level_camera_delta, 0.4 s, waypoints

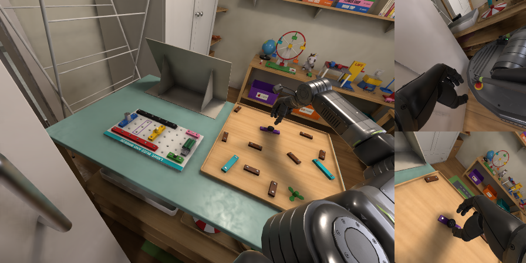R 410 399 586, 0 100 0, 19 0 98, 39, tips 15 20 124, 24 74 125, 6 74 125, -10 40 66, -22 39 59. L -138 804 -315, 8 99 15, 21 13 -97, 31, tips 15 -23 124, 21 -70 126, 4 -70 125, -12 -71 122, -28 -73 109. Base. Head -45 34. Camera 1244, 9 66 74, 99 -14 0

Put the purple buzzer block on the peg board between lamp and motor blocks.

R508547503500501499499t500500500i500498500m500499500r500500500l500500500 L500500500500500500499t500500500i500500500m500500500l500499500
